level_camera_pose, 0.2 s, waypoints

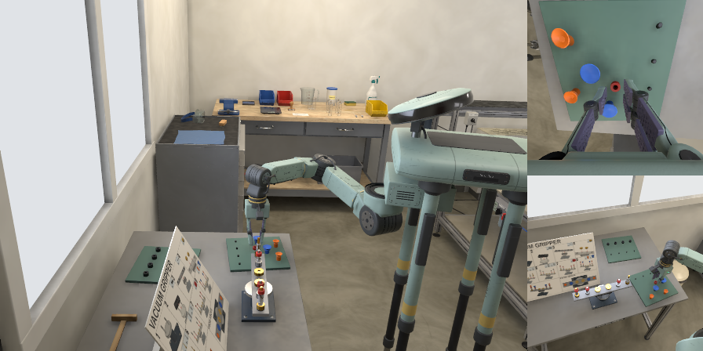R 2 803 1441, 0 100 0, -99 0 -13, 27. Base. Camera 860, 1 36 93, 100 -4 0
R501701610500600500401500487027 B500500500

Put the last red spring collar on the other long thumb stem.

R500705610
